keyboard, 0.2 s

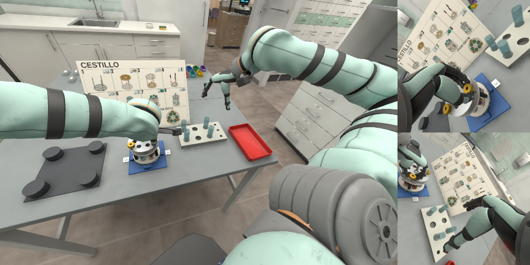R 81 254 402, 0 100 0, -74 0 68, 81, tips 13 -10 103, 20 89 104, 6 90 105. L -123 380 317, 0 100 0, 32 0 -95, 19, tips 12 -24 104, 21 -55 105, 6 -55 105. Base. Camera 495, 7 71 70, 100 -9 0

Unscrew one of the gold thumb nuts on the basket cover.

R> a1 L> a1 e22 x1
